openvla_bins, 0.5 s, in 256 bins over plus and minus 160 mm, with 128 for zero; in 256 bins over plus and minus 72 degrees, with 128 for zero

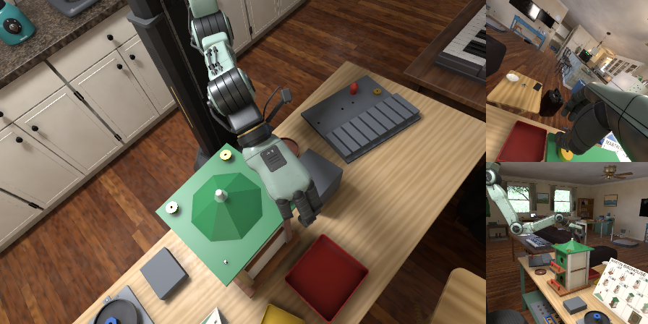R 114 87 594, 29 66 69, 42 56 -71, 35, tips 22 30 148, 31 83 150, 9 84 150, -13 49 80. Base. Camera 915, -18 -50 -85

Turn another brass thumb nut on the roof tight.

110 139 125 128 128 128 78 127 126 129 128 128 128 128 128 128 128 128 128 128 128 128
